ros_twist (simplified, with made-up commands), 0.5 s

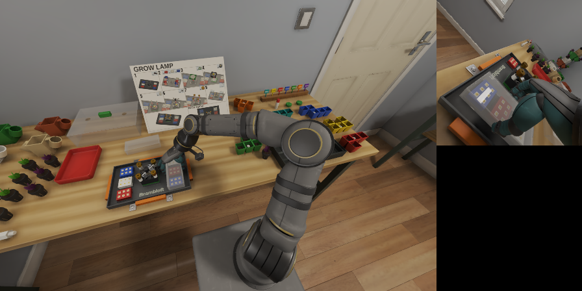R 397 208 29, 1 1 -100, 0 100 1, 52, tips 13 8 104, 18 72 105, 3 73 105. Base. Camera 16 138 549, 65 -18 -74, -26 -96 0

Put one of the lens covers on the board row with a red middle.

twist: {linear: {x: 0.005, y: 0.001, z: 0.001}, angular: {x: 0.00, y: 0.00, z: -0.02}}
gripper: {position: 0.037}
thumb: {thumb_x: 0.000, thumb_y: 0.000, thumb_z: 0.000}
index: {index_x: 0.000, index_y: 0.000, index_z: 0.000}
middle: {middle_x: 0.000, middle_y: 0.000, middle_z: 0.000}
cmd_vel: {linear: {x: 0.000, y: 0.000}, angular: {z: 0.000}}
